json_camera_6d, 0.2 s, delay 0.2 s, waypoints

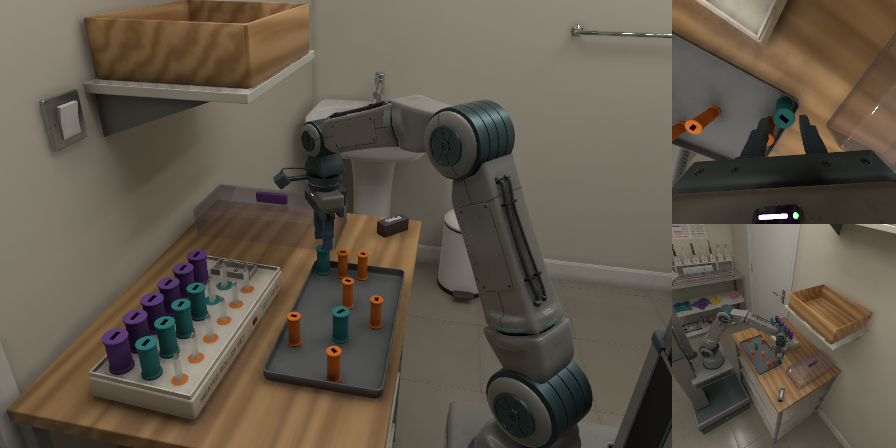R -26 31 1105, -1 89 46, -36 -44 82, 40. Base. Camera 1450, 1 -89 -46
{"arm": {"position": [-0.026, 0.031, 1.105], "rotation": [-0.932, 0.156, -0.326, -0.362, -0.438, 0.823], "gripper": 0.040}, "base": [0.000, 0.000, 0.000]}

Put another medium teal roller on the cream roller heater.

{"arm": {"position": [-0.027, 0.062, 1.121], "rotation": [-0.932, 0.156, -0.326, -0.362, -0.438, 0.823], "gripper": 0.040}, "base": [0.000, 0.000, 0.000]}
